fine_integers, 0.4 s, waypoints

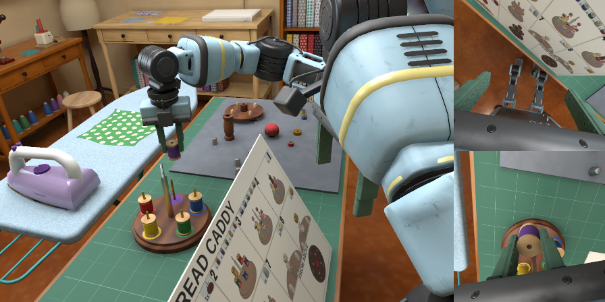R 595 -360 153, 0 0 -100, -99 10 0, 30. L 362 54 299, 0 0 -100, 0 -100 0, 110. Base. Camera 560 423 592, -11 -85 -52, -98 17 -7
59488,-35953,15293,21017,-23319,-3,2992,36189,5355,29887,31415,18,4,11000,0,0,0

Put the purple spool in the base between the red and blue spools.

61074,-31381,13867,20486,-23856,52,2603,36193,5334,29898,31406,11,8,11000,10,8,0
